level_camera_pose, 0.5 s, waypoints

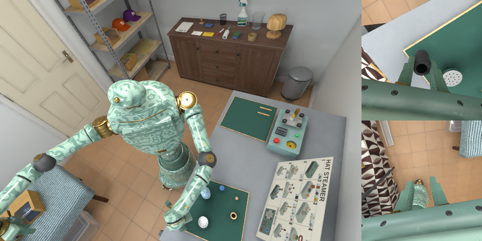R -889 795 18, 0 100 0, -92 0 40, 32. L -181 995 52, 0 100 -1, 91 0 41, 28. Base. Camera 1072, -16 81 56, 98 19 0
R278699254500600500408500540032 L455749263500600499591500541028 B500500500

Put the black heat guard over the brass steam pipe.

L455749263500600500591500541022 B487510500
